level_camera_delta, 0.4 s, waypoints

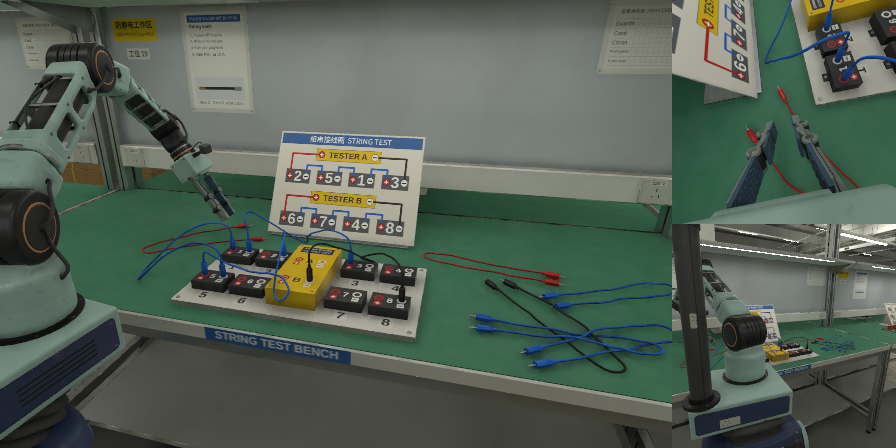R -317 424 1156, 53 84 -10, -19 0 -98, 28. Base. Camera 1357, 0 37 93, 100 1 0

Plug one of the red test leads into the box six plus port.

R515499490493490459500 B500500500
